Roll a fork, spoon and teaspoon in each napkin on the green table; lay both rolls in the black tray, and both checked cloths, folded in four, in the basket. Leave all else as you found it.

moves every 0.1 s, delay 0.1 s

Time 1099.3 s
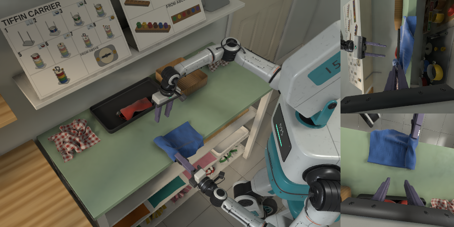C548 R495764483485599501425489435050e570692520 L513783444437499578512599510005e614782344

L502499502489499514500e496498494
L502499501488500514500e502501501
L502499501489500513500e507502507
L502499502489499513500
L502499502489499514500
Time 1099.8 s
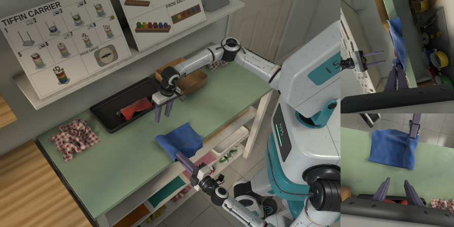C548 R495764483485599501425489435050e570692520 L514783445437500577485598488005e614782344

L502500502489500514500
L502500501489500514500
L502499502489500513500
L502498501492500510500
L501499501495500507500e497499497
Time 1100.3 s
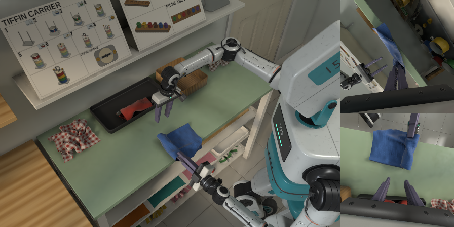C548 R495764483485599501425489435050e570692520 L515783446436500577461586468006e613782342

L501499501497500504500e497499497
Le499500499
Le500500499
hold
hold
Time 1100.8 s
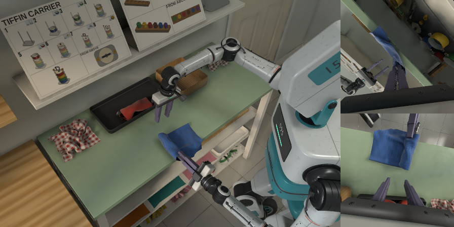C548 R495764483485599501425489435050e570692520 L515783446436500577456582463005e612781341

hold
hold
hold
hold
hold
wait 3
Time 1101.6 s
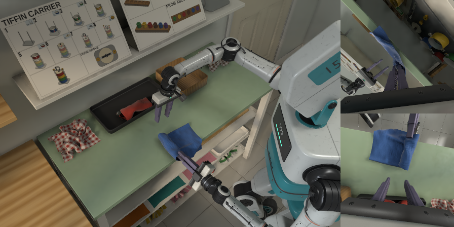C548 R495764483485599501425489435050e570692520 L515783446436500577456582463005e612781341

hold
hold
hold
hold
hold
hold
L500499500
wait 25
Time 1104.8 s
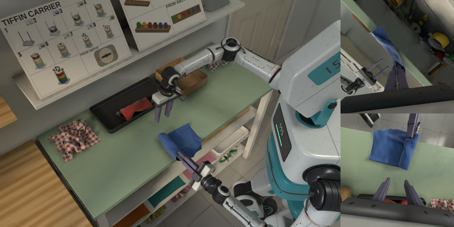C548 R495764483485599501425489435050e570692520 L515783446436500577456582463005e612781341

hold
hold
hold
hold
hold
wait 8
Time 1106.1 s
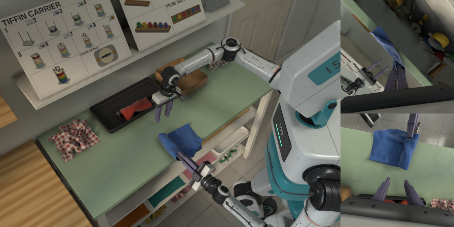C548 R495764483485599501425489435050e570692520 L515783446436500577456582463005e612781341

hold
hold
L500499500498500502500
L501499501496500505500
L502499502493500509500
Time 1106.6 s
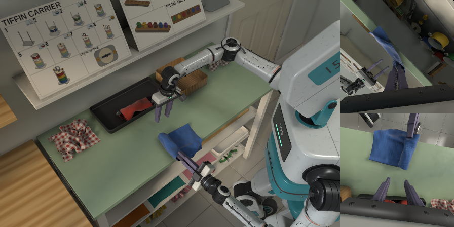C548 R495764483485599501425489435050e570692520 L515783446436500577455581462005e612781342

L502499502491500512500
L502499501489500514500
L502499502489500514500
L503498502489499514500
L502499502489499514500
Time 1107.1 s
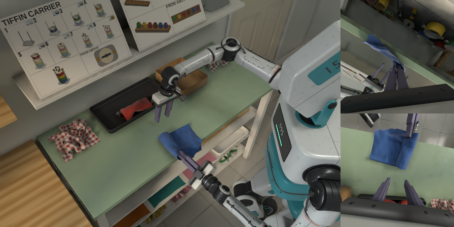C548 R495764483485599501425489435050e570692520 L516783447436500577439561450005e611781340

L502499502489500513500
L502500502489500513500
L503499502489500514500
L503499502489500514500
L502499502489500514500
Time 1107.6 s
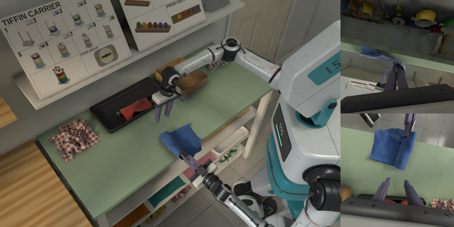C548 R495764483485599501425489435050e570692520 L518783448436500577427531439005e612781341

L502500502489499513500
L502500501489499513500
L502500502489500514500
L502500502489500514500
L502500502489500513500
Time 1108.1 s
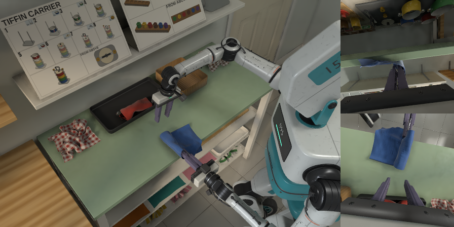C548 R495764483485599501425489435050e570692520 L519783449436499577423498436005e613781342

L502499502489499513500
L502500501489499513500
L502500501489499514500
L502500502489500514500
L502500502489500513500
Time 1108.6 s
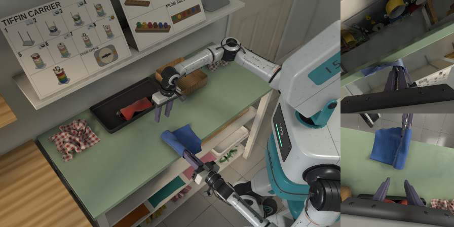C548 R495764483485599501425489435050e570692520 L520783450435499576429465439005e614782342

L502500502489499513500
L502499502489499514500
L502499502489499514500
L502500502489500513500
L502500502489500513500
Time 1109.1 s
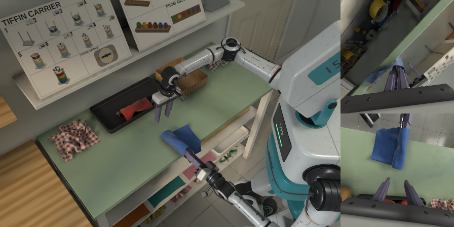C548 R495764483485599501425489435050e570692520 L521783451435498576442436449005e615782344

L502500501489500514500
L502500501489499514500
L502500502489499513500
L502499502489499513500
L502499502489500513500
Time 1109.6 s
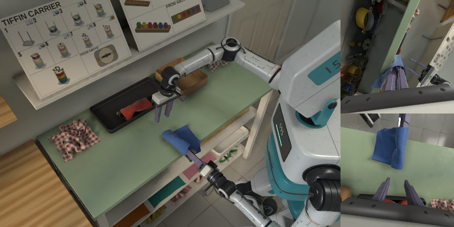C548 R495764483485599501425489435050e570692520 L522783452435498576462414465005e616782344

L502499502489500513500
L502499501492500510500
L501500501495499507500
hold
L500499500
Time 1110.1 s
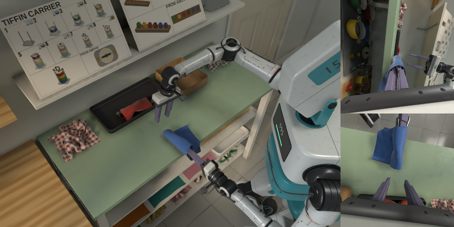C548 R495764483485599501425489435050e570692520 L523783453435498576481404481005e617782345

L500499500500500500500
L500500500
hold
hold
hold
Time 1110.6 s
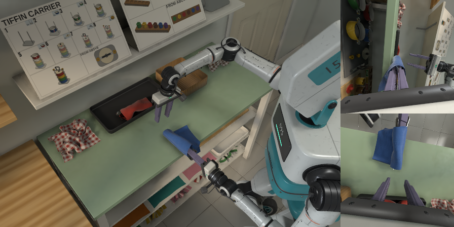C548 R495764483485599501425489435050e570692520 L523783453435498576481403482005e617783345

hold
hold
hold
hold
hold
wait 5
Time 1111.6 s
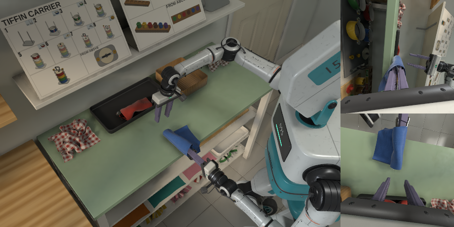C548 R495764483485599501425489435050e570692520 L523783453435498576481403482005e617783345

hold
hold
hold
hold
hold
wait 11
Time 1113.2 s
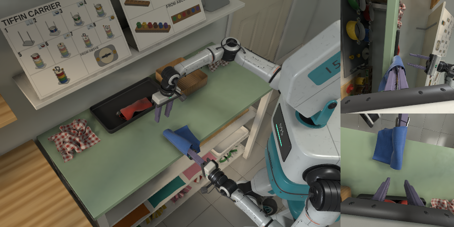C548 R495764483485599501425489435050e570692520 L523783453435498576481403482005e617783345

hold
hold
hold
hold
hold
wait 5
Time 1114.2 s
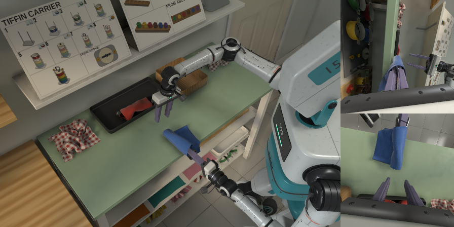C548 R495764483485599501425489435050e570692520 L523783453435498576481403482005e617783345

hold
hold
hold
hold
hold
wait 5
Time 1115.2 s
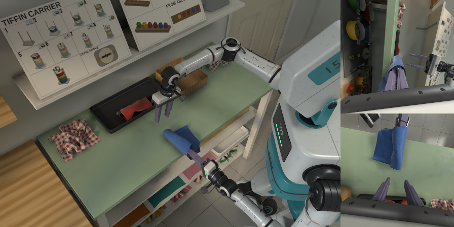C548 R495764483485599501425489435050e570692520 L523783453435498576481403482005e617783345

hold
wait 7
L501499500498500503500
L501499500496500506500
L501500501493500509500
L501500501490500511500
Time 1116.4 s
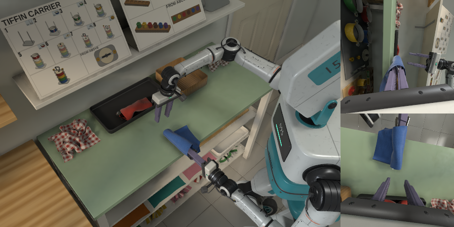C548 R495764483485599501425489435050e570692520 L524783453435498576487402486005e617783345

L502499501489500513500
L502499501489500514500
L502499502489499514500
L501499502489499513500
L501499501489500513500
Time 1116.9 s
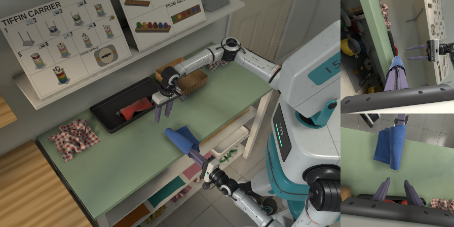C548 R495764483485599501425489435050e570692520 L525783454435498576512401508005e618783345

L502499501489500514500
L502499501489500514500
L502499502489499513500
L502499502488499513500
L502499501488500513500
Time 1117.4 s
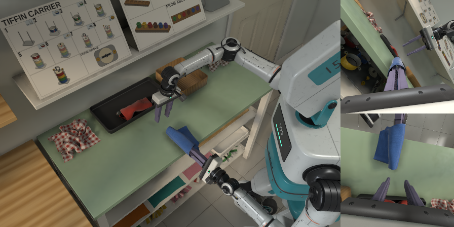C548 R495764483485599501425489435050e570692520 L526782455435498576536411529005e618783346

L501500501489500513500
L501501501489500513500
L502500502489500513500
L502500501488499514500
L501500501488499514500
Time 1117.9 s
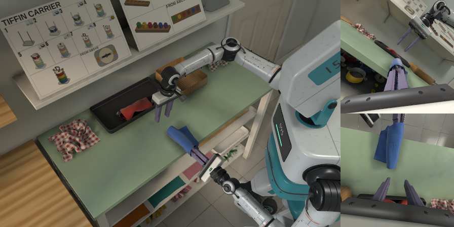C548 R495764483485599501425489435050e570692520 L526782455435498576556431546005e618783346

L501500501489499513500
L501500501489500513500
L501500501488500513500
L501500501488499513500
L501500501488499513500
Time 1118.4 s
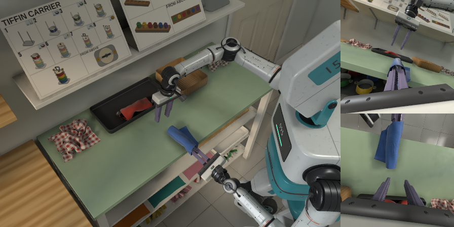C548 R495764483485599501425489435050e570692520 L527782456435498576570459558005e618783346

L502501501489499513500
L502501501489499513500
L502500502488499513500
L501500502488500513500
L501500501488500513500
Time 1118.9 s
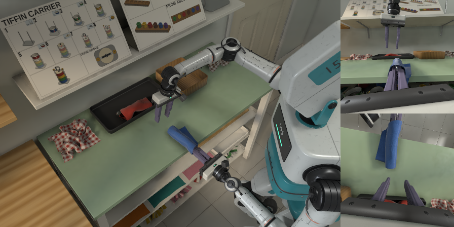C548 R495764483485599501425489435050e570692520 L528782457435498576576492565005e619783347

L501501501488499513500
L501501501489499513500
L501501501489500513500
L501501501488500513500
L501501501488499513500
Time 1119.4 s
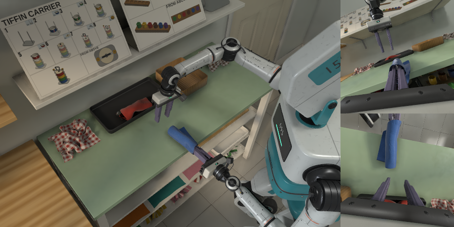C548 R495764483485599501425489435050e570692520 L529782458435498576574525563005e618783346

L501500501488499513500
L501500501488499513500e500500500
L501500501489500513500
L502500502490500513500
L501500501492500510500
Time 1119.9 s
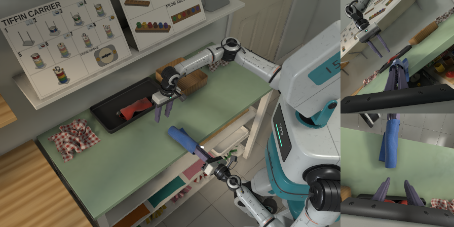C548 R495764483485599501425489435050e570692520 L530782458435498576563555555005e617783345

L501500500494499507500
L500499500
hold
hold
hold
L500500500498500502500e493499495
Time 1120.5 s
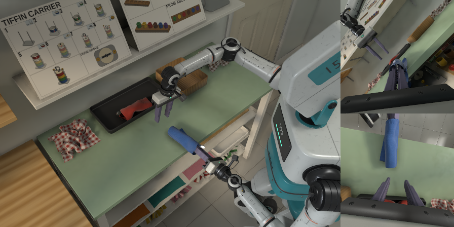C548 R495764483485599501425489435050e570692520 L530782459435498576557564551005e617783345

L500501500495500505500e490498494
L501502500491500509500
L501503501489500512500
L501503501488500512500
L500502501487500512500e477494488
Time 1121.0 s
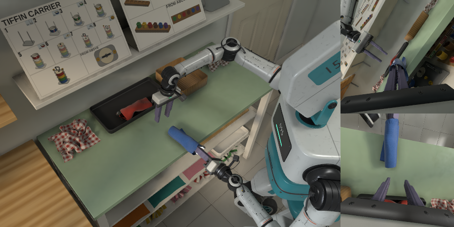C548 R495764483485599501425489435050e570692520 L531783459435499576548576543005e612782343

L501502500486500513500e471491486
L501502501487500513500e472490488
L501502501487501513500e473489491
L500502500487501512500e474488492
L500501500487500512500e474488494
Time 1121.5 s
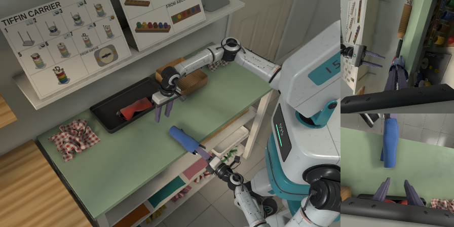C548 R495764483485599501425489435050e570692520 L531784460435502576527594521005e599777337

L501501501488500512500e475488496
L501501501490500509500
L500501500493500506500e487492499
hold
L499501499499500501500
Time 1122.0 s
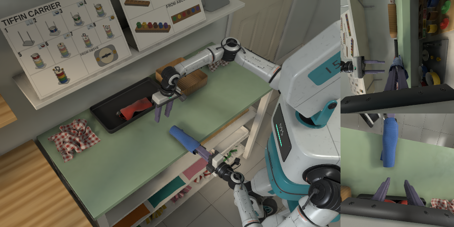C548 R495764483485599501425489435050e570692520 L532784460435504576509600502005e588771335

hold
hold
hold
hold
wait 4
R505501497500500499506
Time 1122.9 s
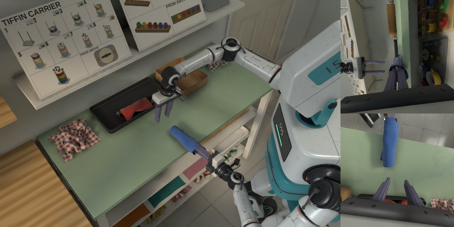C548 R495764483485599501425489435050e570692520 L532784460435504576508600502005e587771335

R511502494500500497520
R519503491500500495500 L500500500
R525505488500500494533
R528505486499500493500e501498501
R529506486499500493512e501498501
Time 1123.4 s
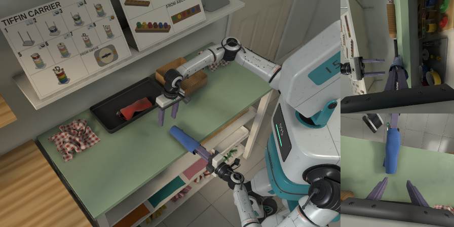C548 R503766479491600501424494435078e571692521 L532784460435504576508600501005e587771335

R527508487500500495500e502498502
R524510487500500496500
R521512488
R519514489500500499504
R515515491
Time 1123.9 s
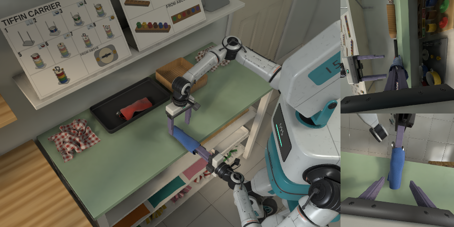C548 R517771471500600500424500435090e572692522 L532784460435504576508600501005e587771335

R510516494
R505517497
R502518498
R500518499
R500518500
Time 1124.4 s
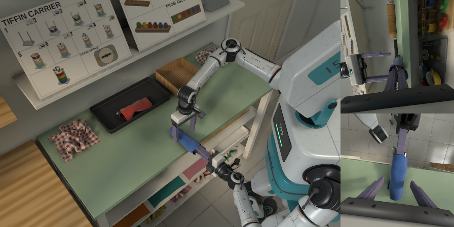C548 R522780468500600501424500435094e571695522 L532784460435504576508600501005e587771335

R500515500
R500512500
R500509500
R500507500
R500505500
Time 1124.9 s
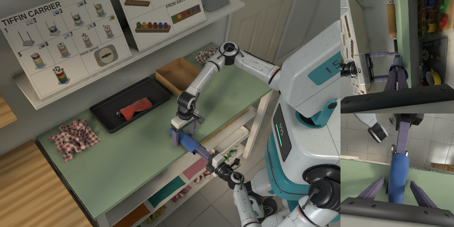C548 R522787468500600500424500435094e570699522 L532784460435504576508600501005e587771335

R500504500
hold
hold
hold
R500500500499500500497
hold
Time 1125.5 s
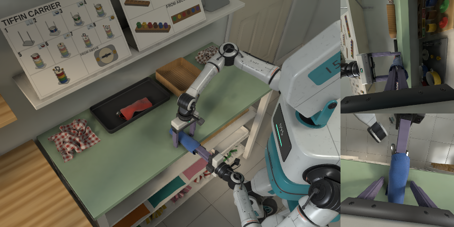C548 R522789468500600500424500435094e570700522 L532784460435504576508600501005e587771335

R500500500
R500499500500500500497
hold
R499500500501500500497
hold
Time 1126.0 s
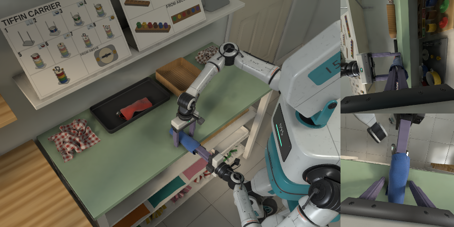C548 R522789468500600500424500435088e571700522 L532784460435504576508600501005e587771335

R500500500500500500497
hold
hold
R500500500500500500497
hold
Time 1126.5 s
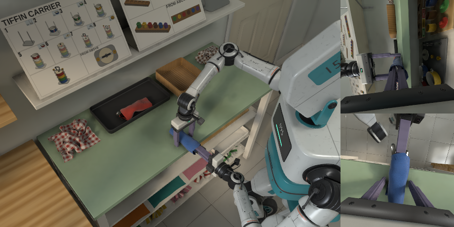C548 R522789468500600500424500435082e570700522 L532784460435504576508600501005e587771335

R500500500500500500497
hold
R500500500500500500497
hold
R500500500500500500497
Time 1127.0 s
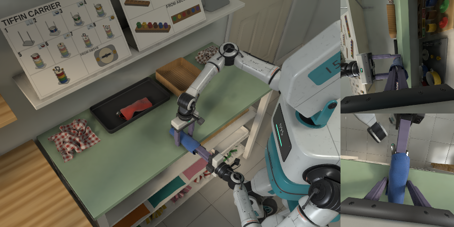C548 R522789468500600500424500435073e570700522 L532784460435504576508600501005e587771335

hold
R500500500500500500497
hold
R500500500500500500497
hold
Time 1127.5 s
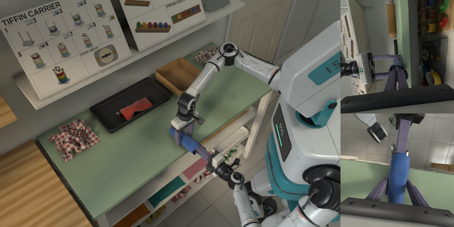C548 R522789468500600500424500435067e570700522 L532784460435504576508600501005e587771335

R500500500500500500497
hold
R500501500500500500497
hold
R500500500500500500497
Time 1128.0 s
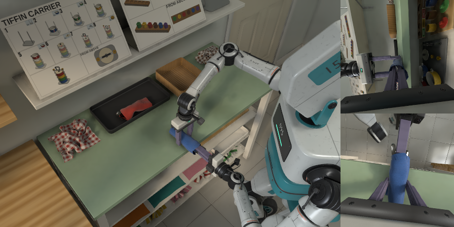C548 R522789468500600500424500435058e570700522 L532784460435504576508600501005e587771335

hold
R500500500500500500497
hold
R500500500500500500497
hold
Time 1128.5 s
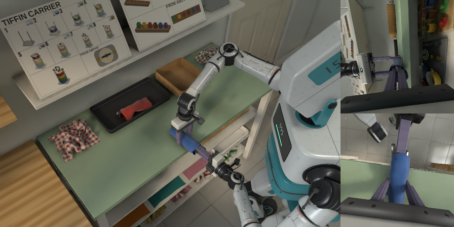C548 R522789469500600500424500435053e570700522 L532784460435504576508600501005e587771335

R500500500500500500497
hold
R500500500500500500497
hold
R500500500500500500497
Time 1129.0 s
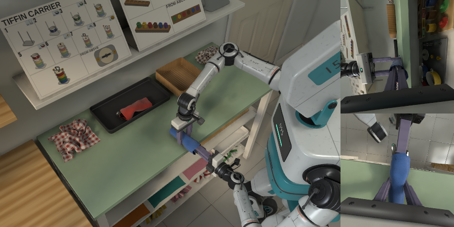C548 R522789469500600500424500435044e571700522 L532784460435504576508600501005e587771335

hold
R500500500500500500497
hold
R500501500500500500497
hold
